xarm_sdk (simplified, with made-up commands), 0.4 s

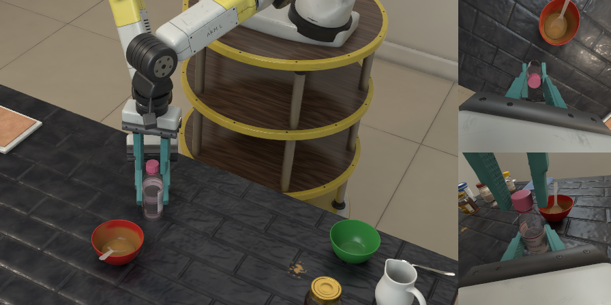R 789 52 57, 77 48 -42, 53 -85 0, 44. L 783 47 143, 0 0 -100, 28 -96 0, 40. Camera 1821 698 1164, -71 -33 -62, -46 88 6
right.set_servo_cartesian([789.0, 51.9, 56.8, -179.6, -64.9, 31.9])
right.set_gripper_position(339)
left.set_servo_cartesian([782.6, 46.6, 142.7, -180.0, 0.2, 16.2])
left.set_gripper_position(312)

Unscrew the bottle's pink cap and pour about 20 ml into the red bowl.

right.set_servo_cartesian([788.9, 52.0, 56.8, -179.6, -64.9, 31.9])
right.set_gripper_position(265)
left.set_servo_cartesian([782.6, 46.8, 142.8, -180.0, 0.1, 16.3])
left.set_gripper_position(3)
